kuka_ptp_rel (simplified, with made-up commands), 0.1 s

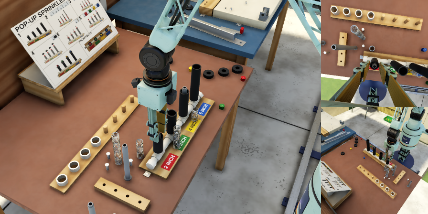R joints -6 35 121 0 24 6, 669 68 156, 0 0 -100, 0 -100 0, 39. Torso joints 165. Camera 251 834 1109, 34 -64 -69, -88 -47 0

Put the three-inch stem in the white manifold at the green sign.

PTP_REL {A1 0.00, A2 -0.45, A3 -0.04, A4 0.01, A5 0.46, A6 -0.01}
